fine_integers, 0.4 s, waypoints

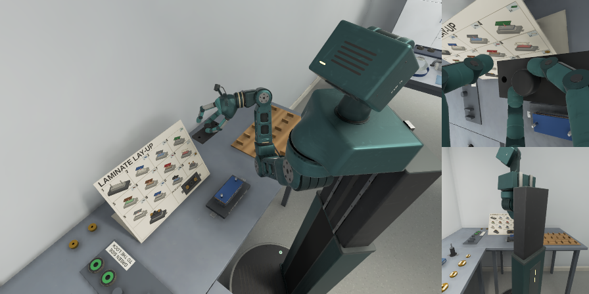R 333 -374 285, 71 2 -71, -71 -2 -71, 38, tips 0 -35 153, 21 12 156, -20 11 155. Base. Camera 331 383 934, -5 -69 -72, -100 8 -1
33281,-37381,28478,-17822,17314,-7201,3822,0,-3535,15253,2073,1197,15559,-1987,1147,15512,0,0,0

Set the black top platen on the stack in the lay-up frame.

27965,-28374,17459,-18150,16876,-6944,2330,0,-3464,15216,907,517,15063,-873,497,15061,-31,0,-1
